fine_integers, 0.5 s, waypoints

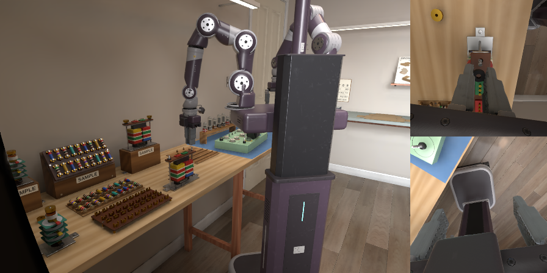R 334 -102 303, 0 0 -100, 0 -100 0, 94. L 100 402 178, 1 0 -100, -82 -57 -1, 17. Base. Camera -1015 508 498, 95 -15 -26, -15 -99 0
33401,-10187,30330,31410,1,-24,9400,9979,40225,17773,-27771,14575,-132,1657,0,0,0

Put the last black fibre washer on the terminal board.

33460,-10147,30315,31405,2,-23,9400,9507,40295,17094,-27831,14453,0,854,-16,6,1
